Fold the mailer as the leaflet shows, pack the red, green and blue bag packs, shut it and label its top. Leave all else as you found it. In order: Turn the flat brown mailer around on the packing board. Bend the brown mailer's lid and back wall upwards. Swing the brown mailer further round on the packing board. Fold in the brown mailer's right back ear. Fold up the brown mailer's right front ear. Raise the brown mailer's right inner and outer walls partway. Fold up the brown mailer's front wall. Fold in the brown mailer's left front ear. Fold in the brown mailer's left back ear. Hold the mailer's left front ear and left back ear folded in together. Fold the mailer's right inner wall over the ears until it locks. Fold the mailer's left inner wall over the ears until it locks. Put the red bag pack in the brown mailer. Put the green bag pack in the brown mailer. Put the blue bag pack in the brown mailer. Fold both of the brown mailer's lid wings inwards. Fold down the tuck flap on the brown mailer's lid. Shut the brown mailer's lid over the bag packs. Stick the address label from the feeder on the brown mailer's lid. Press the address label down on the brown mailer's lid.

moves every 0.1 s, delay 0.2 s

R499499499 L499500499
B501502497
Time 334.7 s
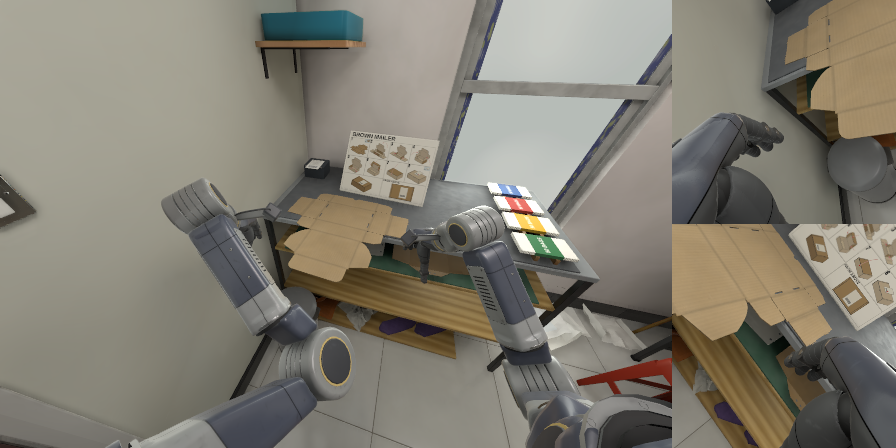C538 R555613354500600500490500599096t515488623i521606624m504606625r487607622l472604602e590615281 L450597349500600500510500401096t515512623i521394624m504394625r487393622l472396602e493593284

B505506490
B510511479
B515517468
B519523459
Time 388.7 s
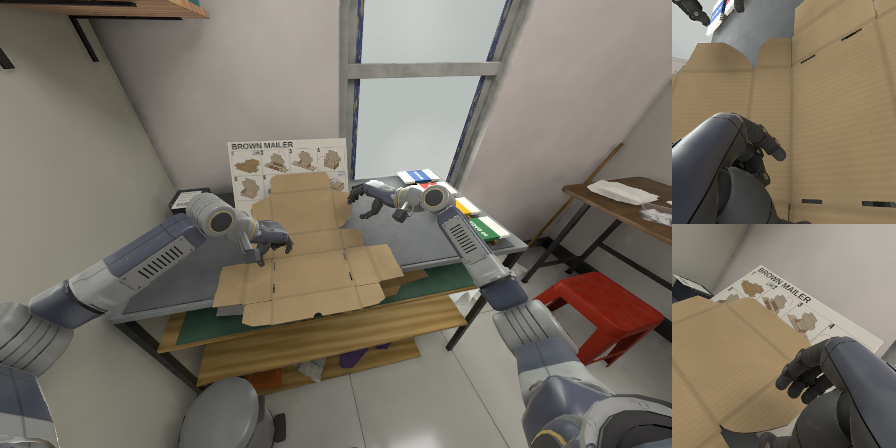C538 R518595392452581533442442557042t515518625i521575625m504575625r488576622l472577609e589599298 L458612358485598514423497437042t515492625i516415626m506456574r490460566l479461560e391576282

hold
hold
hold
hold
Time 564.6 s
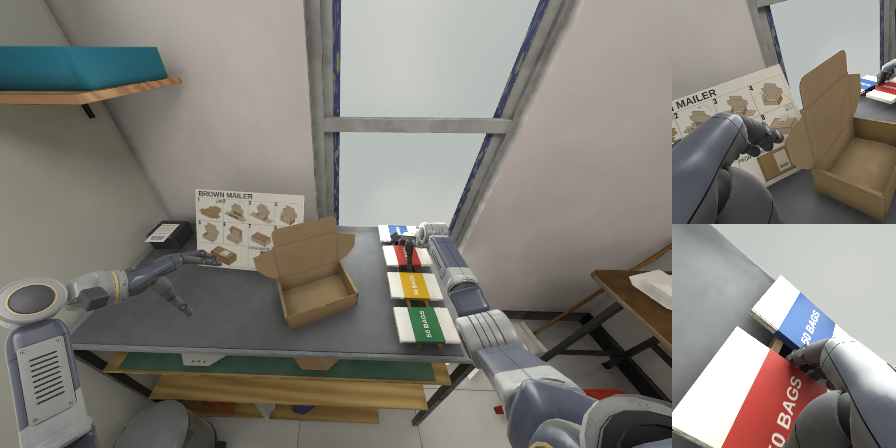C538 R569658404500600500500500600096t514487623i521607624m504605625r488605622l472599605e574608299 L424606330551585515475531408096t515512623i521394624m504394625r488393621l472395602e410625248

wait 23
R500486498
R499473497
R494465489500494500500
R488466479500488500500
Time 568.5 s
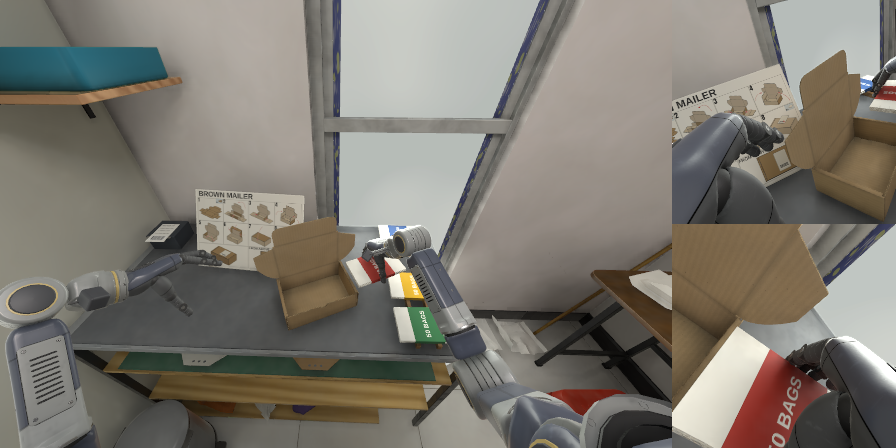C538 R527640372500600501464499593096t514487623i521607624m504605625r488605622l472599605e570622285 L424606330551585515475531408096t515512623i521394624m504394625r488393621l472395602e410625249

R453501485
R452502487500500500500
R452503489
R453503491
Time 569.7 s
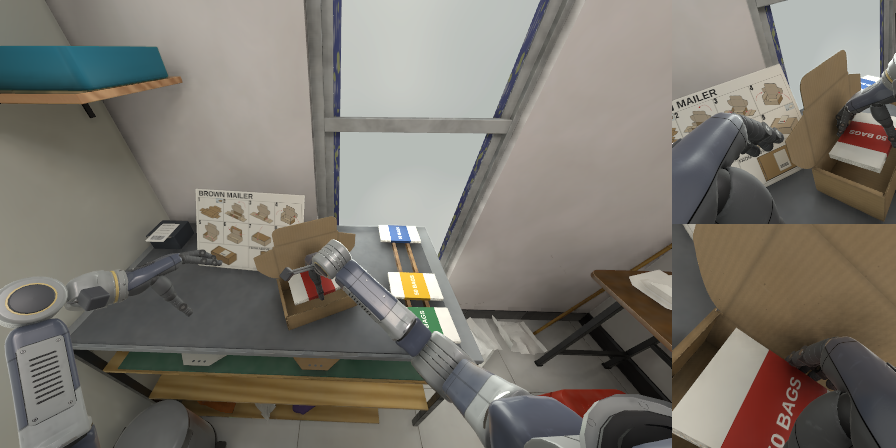C538 R485643361500600500463500593096t515486622i521607624m504604626r488604622l472599605e553620293 L424606330551585515475531408096t515512623i521394624m504394625r488393621l472395602e410625249

hold
R502499499
hold
hold
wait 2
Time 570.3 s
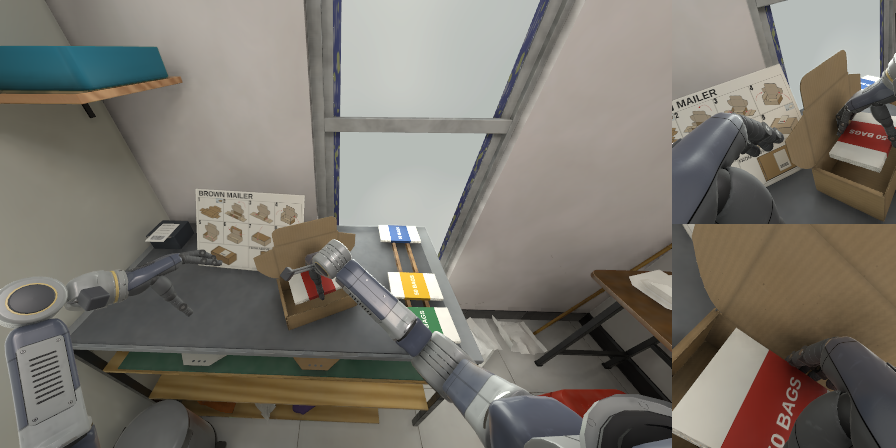C538 R485643361500600500463500593096t515486622i521607624m504604626r488604622l472599605e554620292 L424606330551585515475531408096t515512623i521394624m504394625r488393621l472395602e410625249

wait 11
Rt499513503i500496501m500496500
hold
hold
hold
hold
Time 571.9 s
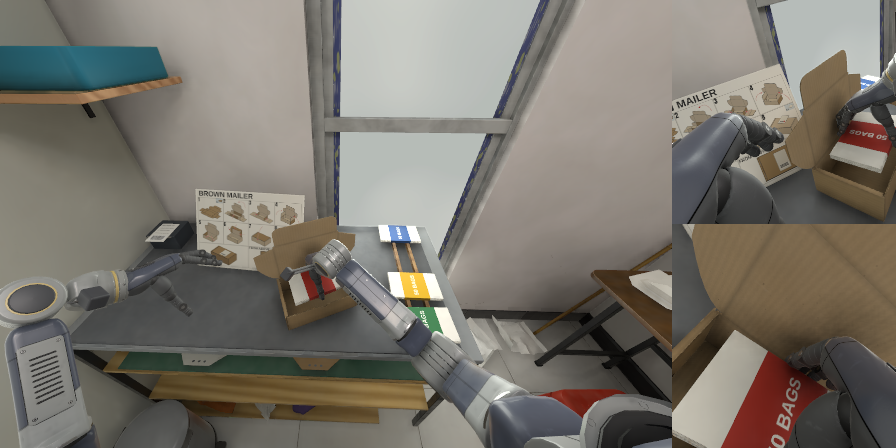C538 R485643361500600500463500593096t514486622i521606624m504604625r488604622l472599605e554620292 L424606330551585515475531408096t515512623i521394624m504394625r488393621l472395602e410625249

hold
hold
hold
hold
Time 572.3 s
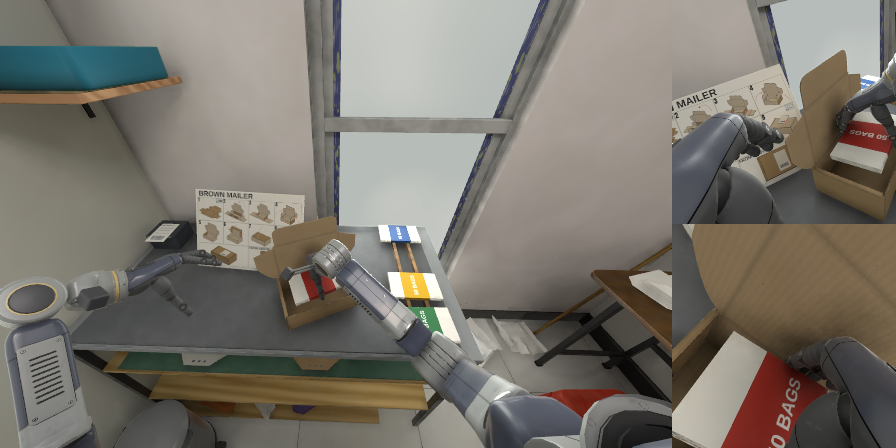C538 R485643361500600500463500593096t514486622i521606624m504604625r488604622l472599605e554620292 L424606330551585515475531408096t515512623i521394624m504394625r488393621l472395602e410625249

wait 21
Rt501514504m500497501
hold
R501500499
R500503500
R499508501
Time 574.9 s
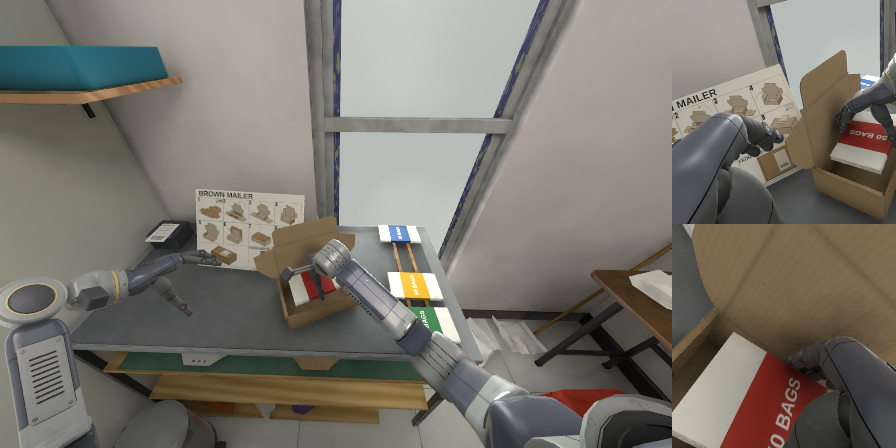C538 R485643361500600500463500593096t515486622i521606624m504604626r488604622l472599605e554620292 L424606330551585515475531408096t515512623i521394624m504394625r488393621l472395602e410625249

R499512501
R500516500t499513503i499498501m501496500
R500523499e502504495
R501530499e503505493
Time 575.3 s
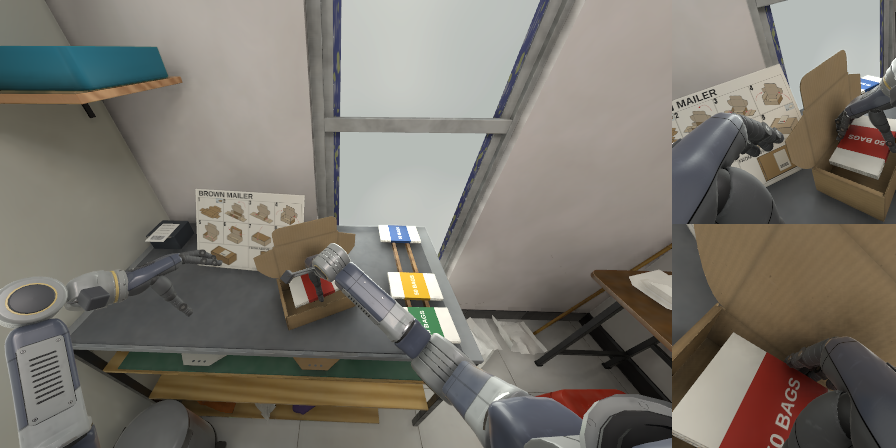C538 R484648362500600500463500593096t515486622i521606624m504604626r488604622l472599605e553621291 L424606330551585515475531408096t515512623i521394624m504394625r488393621l472395602e410625249

R502531499
R501529499
R501520499
R501511499
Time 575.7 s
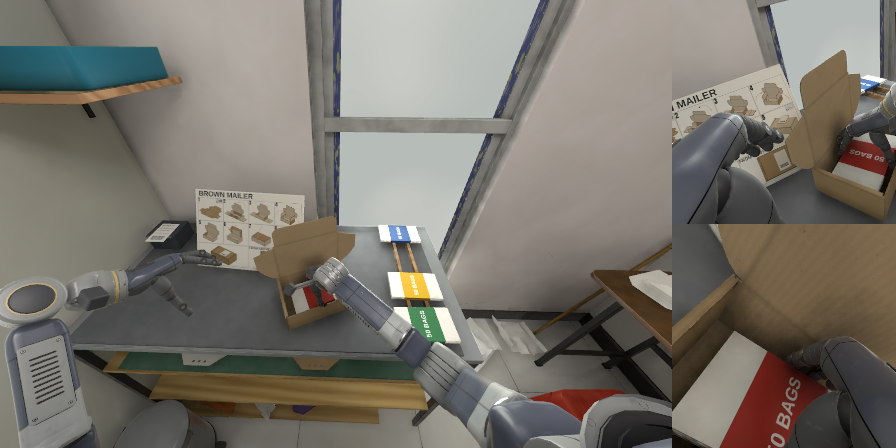C538 R484662362500600500463500593096t515487623i521606624m504605626r487604622l472599605e554623288 L424606330551585515475531408096t515512623i521394624m504394625r488393621l472395602e410625249

R501504499
Rt498512503i500496502
hold
hold
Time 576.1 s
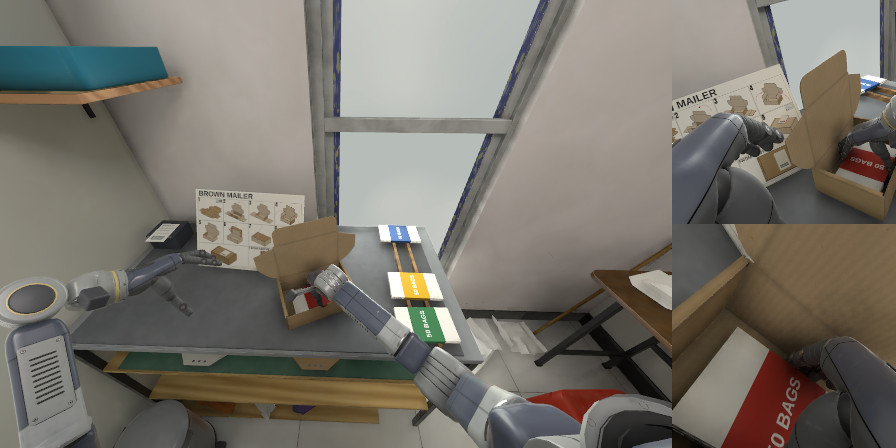C538 R484665362500600500463500593096t515487623i520607624m504605626r487604622l472599605e554624287 L424606330551585515475531408096t515512623i521394624m504394625r488393621l472395602e410625249

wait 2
Rt499508502i501497501m500497500r500497501
Rt500502500i500499500m500499500r500499500
Rt500499500i500501499m500501500r500501500
Rt500498499i500503498m500502499r500502499l500502499
R501498499501501500500t500498500i500504498m500504499r500504499l500503498
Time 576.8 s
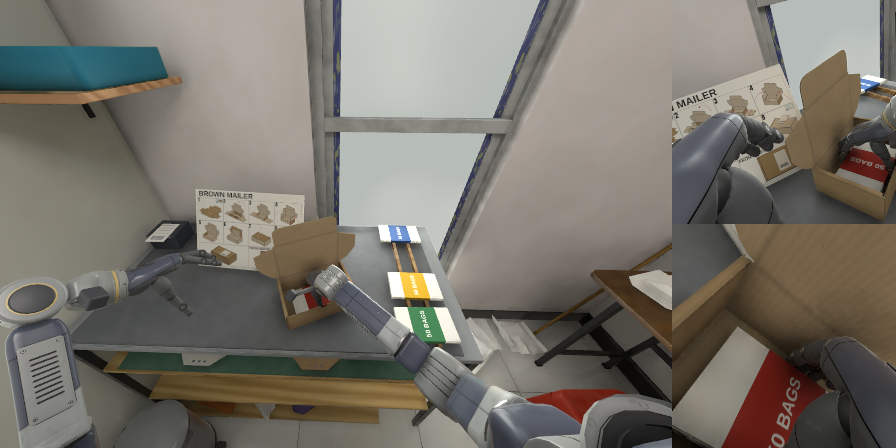C538 R484665362500600500463500593096t515485622i520607623m504605625r487605622l472599605e554624287 L424606330551585515475531408096t515512623i521394624m504394625r488393621l472395602e410625249

R502496498506501502500i500502499r500503499
R502493496511500504500t500499500i500498501r500501500
R502489496513500505500i500497502m500502499
R502484496512500505500t500498499m500499500
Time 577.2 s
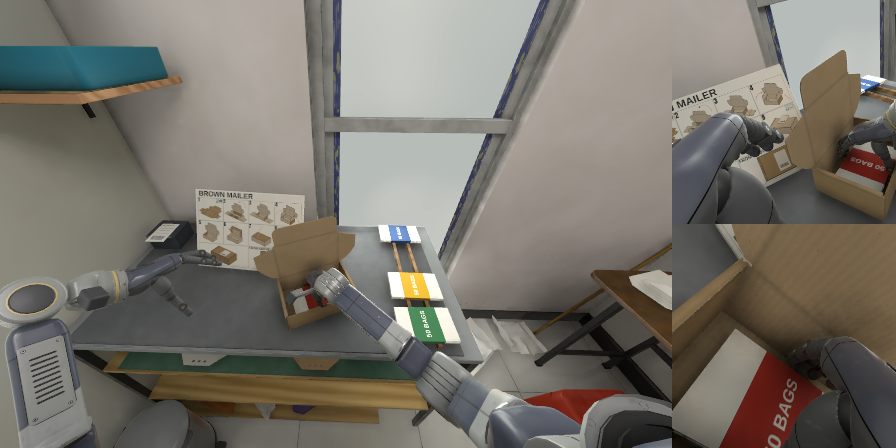C538 R485663362497600509464491593096t515485622i521609622m504609624r487608621l473599605e555627282 L424606330551585515475531408096t515512623i521394624m504394625r488393621l472395602e410625249

R502470498508500504500
R501456499
R501449499496500498500t500497499l499504498e499485528
R503454498492499496500t500500501l500504498e498479535
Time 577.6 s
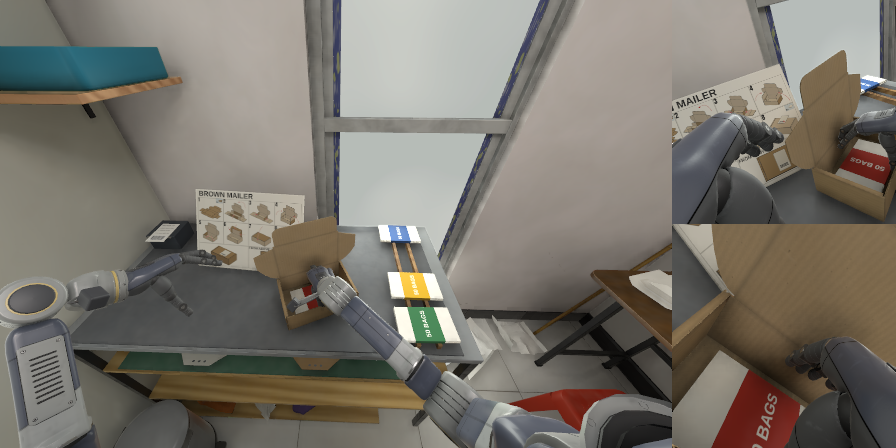C538 R485651362492597521465478591096t515483621i521607624m504608624r487608621l473599605e557629279 L424606330551585515475531408096t515512623i521394624m504394625r488393621l472395602e410625249

R513473500493499497500t500502501l500504498
R525492503494500498500t500504501l500505497
R540502505494501498500t500503501
R551503506494501498500r500501500
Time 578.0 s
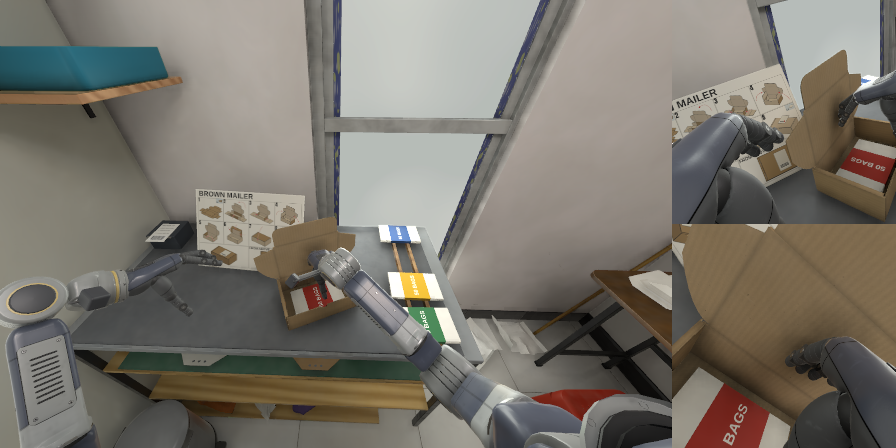C538 R490639362496599511464489593096t515484622i521607624m504608624r487608621l472604603e558623287 L424606330551585515475531408096t515512623i521394624m504394625r488393621l472395602e411625249

R555503502494502498500
R554504496495503498500
R552504489496505498500
R551503483498507499500i501501500e512511474
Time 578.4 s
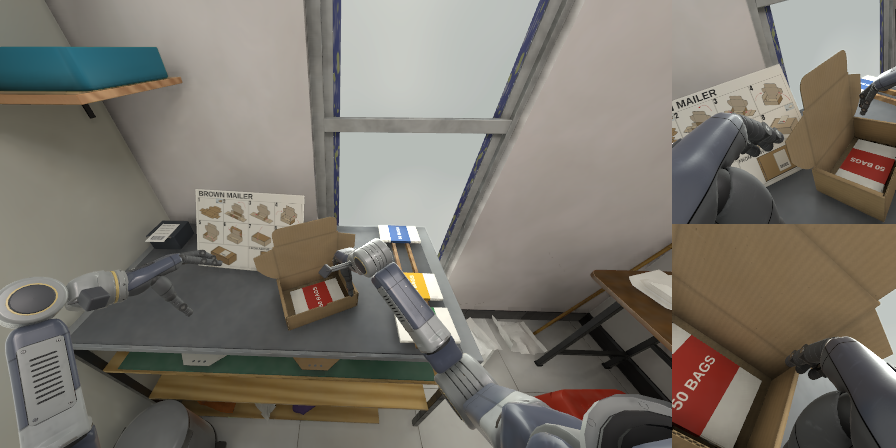C538 R513640362499600502466497594096t515486622i521607624m504608624r487609621l472606601e565626282 L424606330551585515475531408096t515512623i521394624m504394625r488393621l472395602e410625249

R550503478499509500500e508513468
R549503475499510500500e502513464
R548503475500510499500
R548503474500510499500
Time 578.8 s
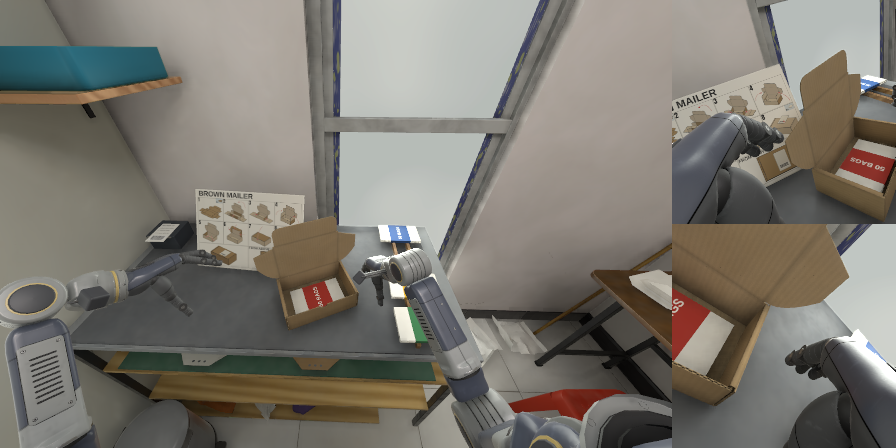C538 R534642353499600500479499598096t515486622i521607624m504608624r487609621l472606601e568631267 L424606330551585515475531408096t515512623i521394624m504394625r488393621l472395602e410625249

R548504474500510500500
R547505475499510500500
R547508475499509499500
R542513478500508499500
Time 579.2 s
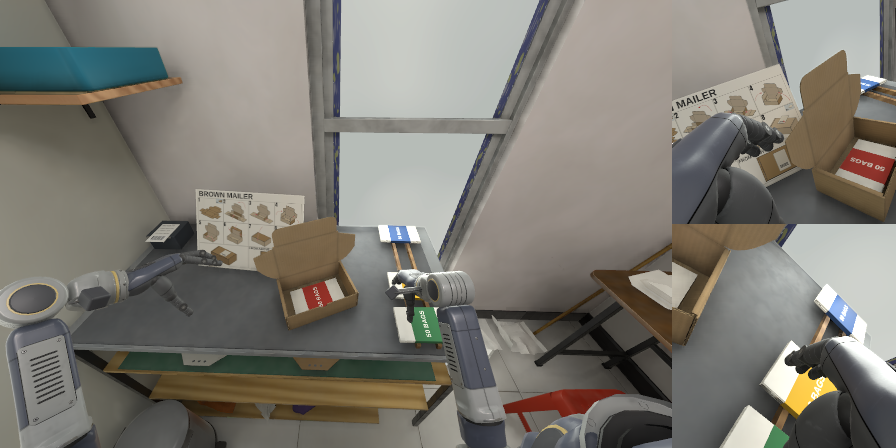C538 R555644343499600501494499600096t515486622i521607624m504608624r487609621l472606601e562636252 L424606330551585515475531408096t515512623i521394624m504394625r488393621l472395602e410625249

R527520485500506500500
R512521493
R504513498
R501504499
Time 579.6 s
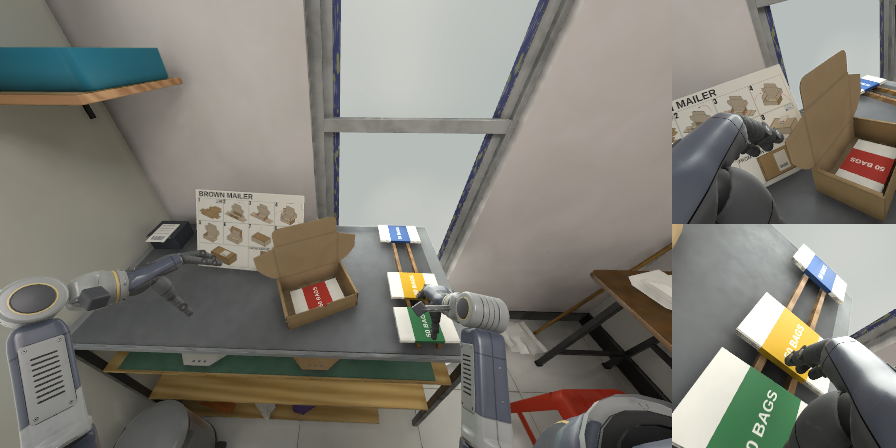C538 R567651336499600500502500600096t515486622i521607624m504608624r487609621l472606601e554637244 L424606331551585515475531408096t515512623i521394624m504394625r488393621l472395602e410625249

hold
hold
hold
hold
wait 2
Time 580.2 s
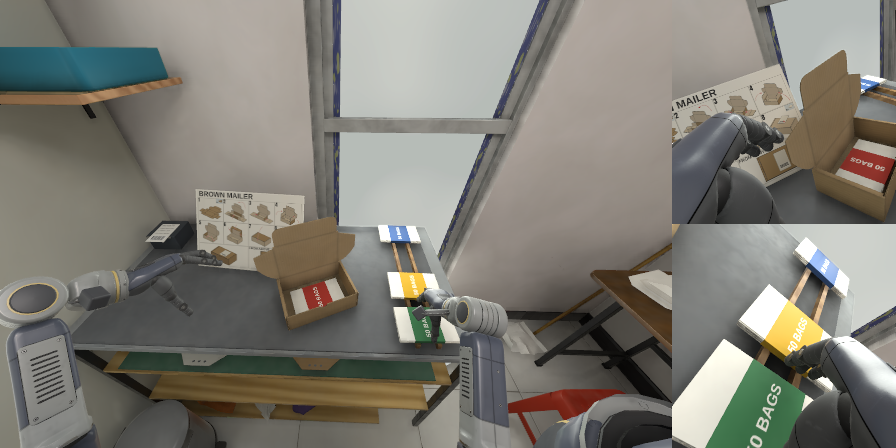C538 R568652336500600500502500600096t515486622i521607624m504608624r487609621l472606601e553637243 L424606330551585515475531408096t515512623i521394624m504394625r488393621l472395602e410625249

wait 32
R500504499t500496497i500507496m500505497r500504497l500504497
R499508498t500492496i500507496m500507496r500507495
R499510498t500493496i500507496r500506496l500504497
R500511499t500497498i500505496
R500513499l500504497
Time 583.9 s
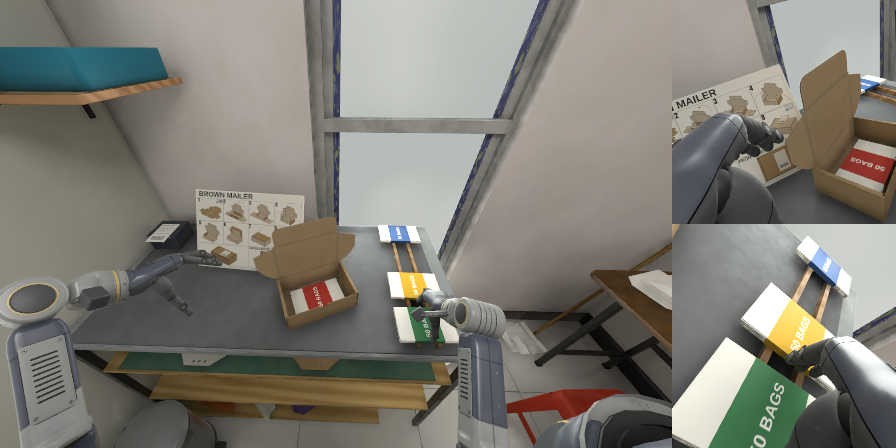C538 R567655336500600500502500600096t515480619i521610622m504613621r487614618l473608600e551637242 L424606330551585515475531408096t515512623i521394624m504394625r488393621l472395602e410625249

R501513499
R501512499l499503497
R500511499
R500507499l499502498
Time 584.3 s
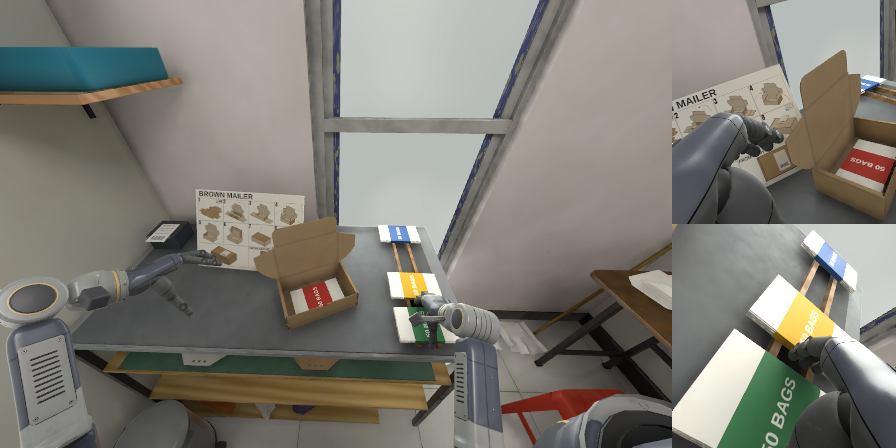C538 R567660336500600500502500600096t515479618i521614619m504615620r487615617l473610598e549636240 L424606330551585515475531408096t515512623i521394624m504394625r488393621l472395602e410625249

Rl499503497
hold
hold
hold
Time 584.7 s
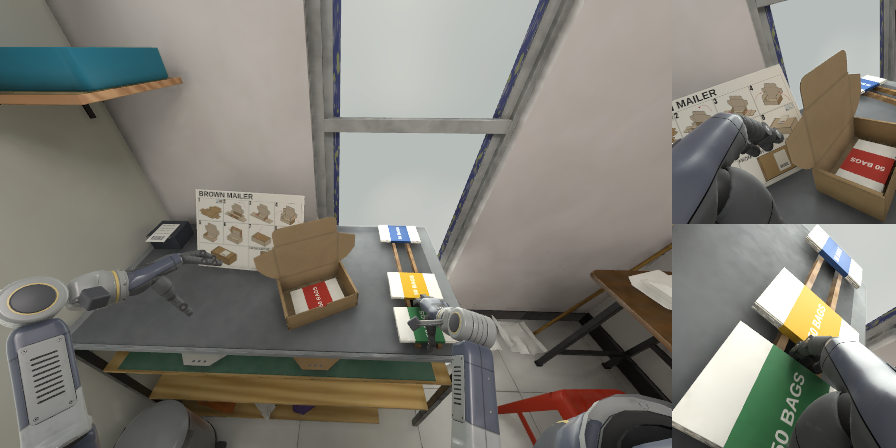C538 R567663336500600500502500600096t515479618i521615619m504615621r487615617l472610598e548636239 L424606330551585515475531408096t515512623i521394624m504394625r488393621l472395602e410625249

Rt500501500m500498501r500499501l499499501
Rt500504503i500497503m500495503r500495503l500491506
Rm500495503
Rt500505503i500494503m500495503r500495503
Rt500506503i500491504m500495502r500495503l500496502
Rt500506502m500495501r500494502l500496502
Rt500501501i500499500m500495501r500493502
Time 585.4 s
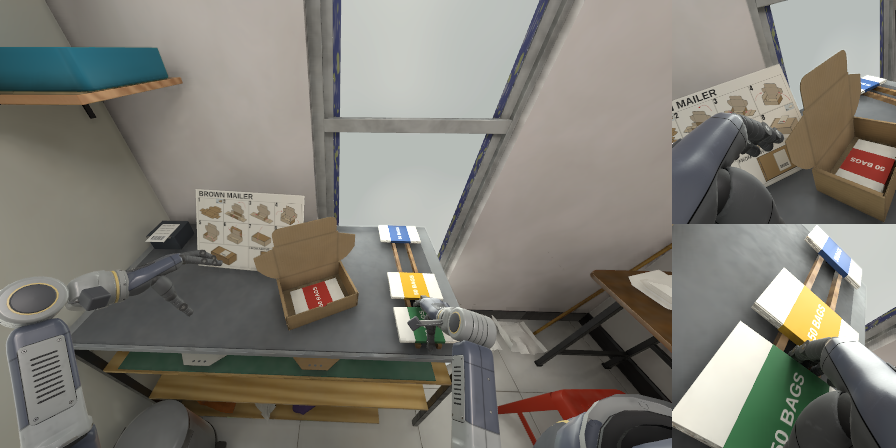C538 R567663336500600501502500600096t515484621i521610622m504609624r487611620l472601604e548636239 L424606330551585515475531408096t515512623i521394624m504394625r488393621l472395602e410625249

Rm500501500r500494501
Rt500507502i500496501m500501500r500494501l500503498
R501501499499500500500t500513503i500494502m500499500r500495501
Rt500515504i499492503m500497500
